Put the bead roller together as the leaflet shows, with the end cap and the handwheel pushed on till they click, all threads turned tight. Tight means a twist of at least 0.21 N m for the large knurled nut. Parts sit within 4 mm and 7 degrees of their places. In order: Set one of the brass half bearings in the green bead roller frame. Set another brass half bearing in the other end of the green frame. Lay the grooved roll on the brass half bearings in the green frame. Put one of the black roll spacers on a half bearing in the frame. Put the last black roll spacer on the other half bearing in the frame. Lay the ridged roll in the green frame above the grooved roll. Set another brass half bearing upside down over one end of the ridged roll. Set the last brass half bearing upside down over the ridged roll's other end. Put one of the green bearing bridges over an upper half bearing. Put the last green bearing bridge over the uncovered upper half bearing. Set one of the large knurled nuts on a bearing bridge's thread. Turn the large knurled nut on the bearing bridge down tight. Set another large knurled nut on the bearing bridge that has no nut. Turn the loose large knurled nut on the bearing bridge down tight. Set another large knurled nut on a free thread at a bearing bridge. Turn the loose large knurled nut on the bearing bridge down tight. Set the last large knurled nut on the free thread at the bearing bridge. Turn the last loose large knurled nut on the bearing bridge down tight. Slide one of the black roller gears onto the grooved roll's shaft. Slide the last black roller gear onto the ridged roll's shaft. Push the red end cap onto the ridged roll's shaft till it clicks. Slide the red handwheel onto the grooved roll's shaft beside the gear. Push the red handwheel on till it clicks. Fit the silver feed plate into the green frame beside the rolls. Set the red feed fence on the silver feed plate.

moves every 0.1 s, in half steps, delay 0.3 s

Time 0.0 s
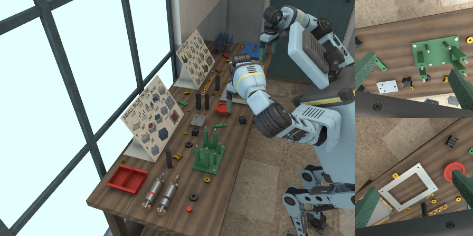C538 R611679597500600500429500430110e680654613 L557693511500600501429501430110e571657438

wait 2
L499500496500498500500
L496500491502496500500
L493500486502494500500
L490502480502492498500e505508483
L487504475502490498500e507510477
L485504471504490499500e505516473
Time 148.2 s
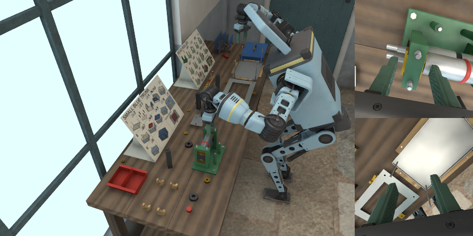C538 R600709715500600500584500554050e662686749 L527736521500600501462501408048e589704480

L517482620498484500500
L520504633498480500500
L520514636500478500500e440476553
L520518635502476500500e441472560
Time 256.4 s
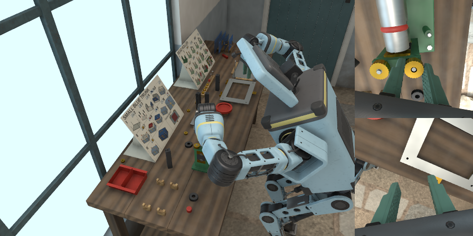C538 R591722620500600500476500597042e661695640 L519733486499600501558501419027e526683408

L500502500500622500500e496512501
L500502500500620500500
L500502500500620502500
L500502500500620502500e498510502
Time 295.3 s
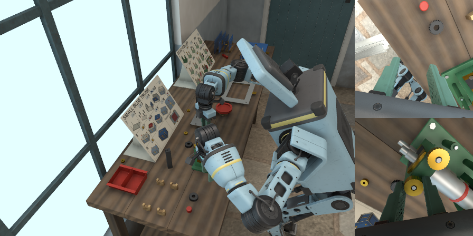C538 R521735523501600500528500404027e570689582 L515722435500600500462500593042e551699374

R500502500500620500500
R500502500500620500500
R500502500500620500500e504484499
R500502500500620500500
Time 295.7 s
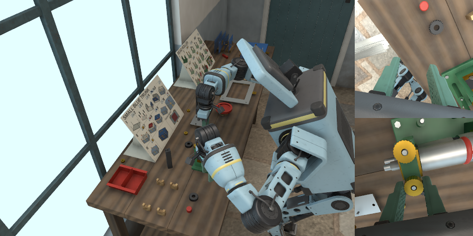C538 R521735523500600500442500418027e570686582 L515722435500600500462500593042e551699374

R500502500500622500500
R500502500498620500500e506480499
R500502500500620500500
R500502500500622500500
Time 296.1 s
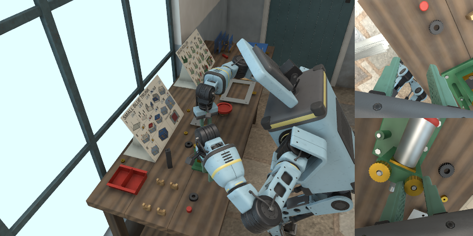C538 R521735523500600500400500494027e571683582 L515722435500600500462500593042e551699374

R500502500500620500500
R500502500500620500500
R500502500500620500500e508474491
R500502500500620500500
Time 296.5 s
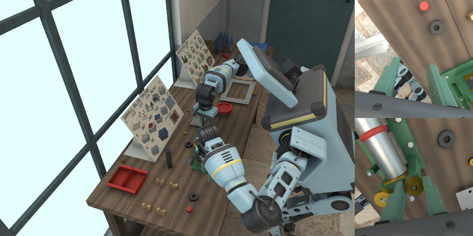C538 R521735523500600500425499566027e572679581 L515722435500600500462500593042e551699374

R500502500500622500500
R500502500500620500500
R500502500500620500500
R500504500500620500500e509474485
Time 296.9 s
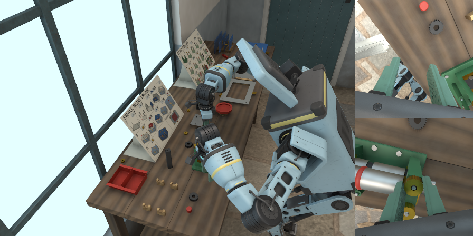C538 R521735523500600501516499599027e574673579 L515722435500600500462500593042e551699374

R500504500500620500500
R500504500500620500500
R500504500500620500500
R500504500500618500500
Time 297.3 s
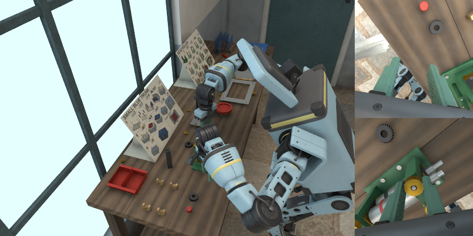C538 R521735523500600501581499558027e575669577 L515722435500600500462500593042e551699374

R500504500500580500500
R500504500500532500500
hold
hold
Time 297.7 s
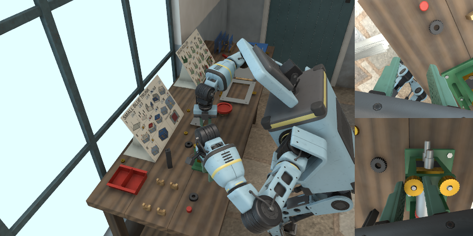C538 R521735523501600501594500466027e577663573 L515722435500600500462500593042e551699374

R500500500500500500500
hold
hold
hold
R500500500500500500510
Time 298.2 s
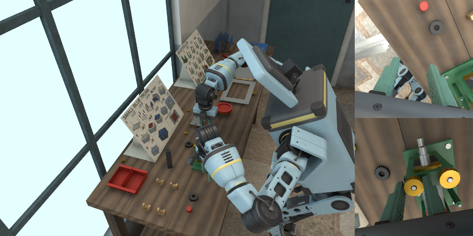C538 R521735523501600501591500460027e577663572 L515722435500600500462500593042e551699374

R500500500500500500507
R500500500500498500500
R500500500500466500500
R500500500500420500500
R500500500500390500500
R500500500500382500500
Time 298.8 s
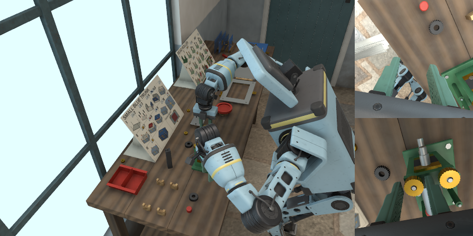C538 R521735523501600501593500463034e577664573 L515722435500600500462500593042e551699374

R500500500500380500500
R500500500500380500500
R500500500500380500500e493522513
R500500500500380500500
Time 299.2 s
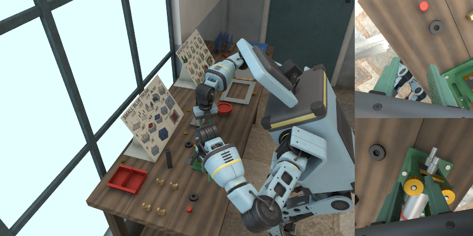C538 R521735523500600501591499541034e575670577 L515722435500600500462500593042e551699374

R500500500500378500500
R500500500500380500500
R500500500500380500500e498516510
R500500500500380500500
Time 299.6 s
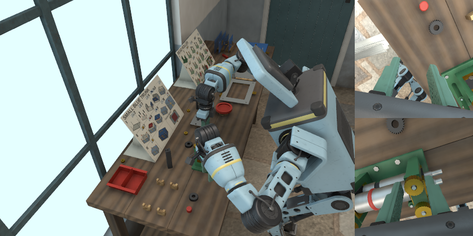C538 R521735523500600501525499597034e573675579 L515722435500600500462500593042e551699374

R500500500500380500500
R500500500500380500500
R500500500500380500500
R500500500500380500500e497512504
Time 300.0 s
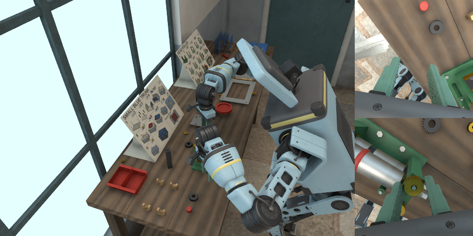C538 R521735523500600501440499580034e572679581 L515722435500600500462500593042e551699374

R500500500500380500500
R500500500500380500500
R500502500500380500500
R500502500500380500500
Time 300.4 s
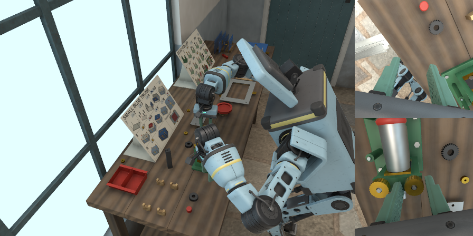C538 R521735523500600500400500503034e571683582 L515722435500600500462500593042e551699374

R500500500500380500500
R500500500500380500500
R500500500500380500500e496508497
R500500498500380500500
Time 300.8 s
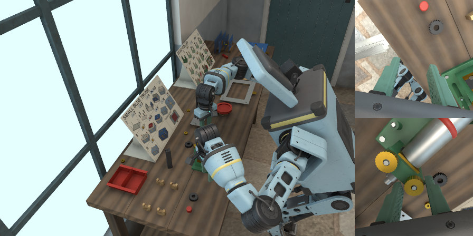C538 R521735523500600500435500424034e570687582 L515722435500600500462500593042e551699374

R500500500502380500500
R500500500502380500500
R500500500500410500500
R500502500500458500482
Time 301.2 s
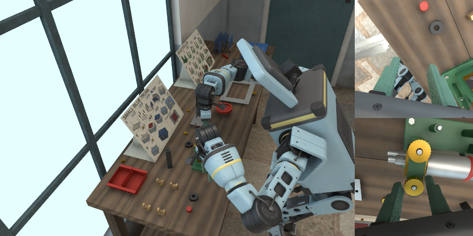C538 R521735523500600500519500402034e569689582 L515722435500600500462500593042e551699374

R500504500500490500500
hold
hold
hold
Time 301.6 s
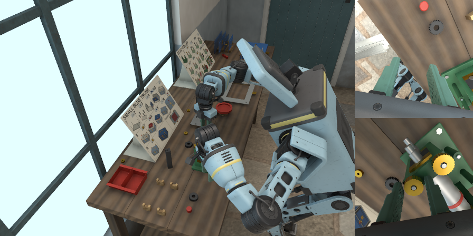C538 R521735523500600500565500424026e569691582 L515722435500600500462500593042e551699374

R500502500500530500500
R500502500500576500500e502490500
R500502500500606500500
R500502500500612500500
R500502500500614500500
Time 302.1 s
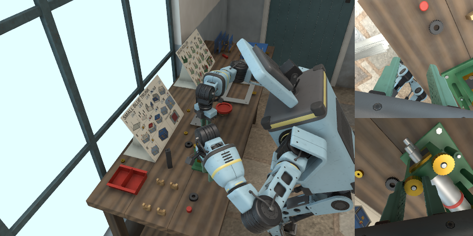C538 R521735523500600500552500415026e569690582 L515722435500600500462500593042e551699374

R500502500498614500500e502488500
R500504500498614500500
R500504500500614500500
R500504500500612500500
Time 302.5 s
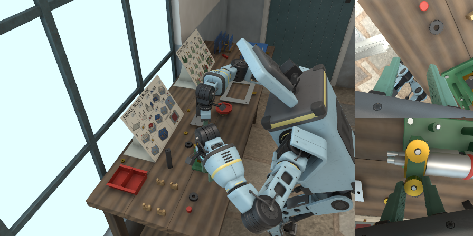C538 R521735523500600500472500404026e570687582 L515722435500600500462500593042e551699374

R500504500500614500500e506484501
R500504500500614500500
R500504500500614500500
R500504500500614500500
